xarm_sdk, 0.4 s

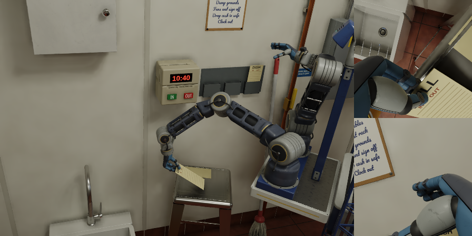R 424 -307 1446, 91 35 -21, 40 -84 37, 81, tips 13 -10 103, 18 89 104, 3 90 105, -11 90 102. L 703 141 871, -71 -30 -63, -59 -22 77, 0, tips 13 -32 104, 20 -42 105, 5 -42 105, -9 -35 47. Camera 59 1446 1963, 40 -78 -48, -87 -48 6
right.set_servo_cartesian([423.9, -306.8, 1446.2, 119.8, -64.7, 83.4])
right.set_gripper_position(850)
right.move_thumb(12.5, -10.3, 103.3)
right.move_index(17.8, 89.0, 104.3)
right.move_middle(3.3, 89.6, 105.3)
right.move_ring(-10.6, 89.9, 102.2)
left.set_servo_cartesian([703.3, 141.3, 870.9, 129.4, -1.0, -68.2])
left.set_gripper_position(0)
left.move_thumb(12.8, -32.3, 104.0)
left.move_index(19.9, -41.7, 105.3)
left.move_middle(4.9, -42.1, 104.8)
left.move_ring(-8.6, -35.4, 46.8)

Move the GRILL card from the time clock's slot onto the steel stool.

right.set_servo_cartesian([423.7, -306.8, 1446.0, 119.7, -64.7, 83.6])
left.set_servo_cartesian([724.5, 151.7, 798.9, 129.8, 0.2, -67.2])
left.move_thumb(13.8, -42.4, 99.8)
left.move_index(18.5, -36.9, 103.4)
left.move_middle(4.6, -37.9, 102.7)
